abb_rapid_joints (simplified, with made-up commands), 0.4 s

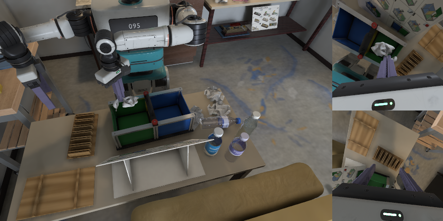R joints 86 74 -59 114 -80 115 -66, 367 -371 1082, 0 0 -100, -95 -30 0, 90. L joints 104 -5 -90 84 -76 91 -48, 377 -101 1036, 0 1 -100, 69 -72 0, 2. Torso joints 384. Base. Camera 928 -20 1616, -61 13 -79, 19 98 1
T_ROB_R: MoveAbsJ [85.5,74.0,-58.8,113.7,-79.7,115.2,-66.1], v10, fine, tool0;
T_ROB_R: g_MoveTo 89.5;
T_ROB_L: MoveAbsJ [104.5,-4.5,-89.7,83.6,-75.7,91.2,-48.0], v10, fine, tool0;
T_ROB_L: g_MoveTo 2.3;
Set_torso [384.2];
Set_base [0.0,0.0,0.0];

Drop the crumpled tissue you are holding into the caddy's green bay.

T_ROB_R: MoveAbsJ [85.5,74.1,-58.8,113.7,-79.7,115.1,-66.1], v10, fine, tool0;
T_ROB_L: MoveAbsJ [96.8,-4.9,-98.4,86.0,-82.8,81.6,-46.6], v300, fine, tool0;
T_ROB_L: g_MoveTo 0.0;
Set_base [0.0,-0.1,0.0];
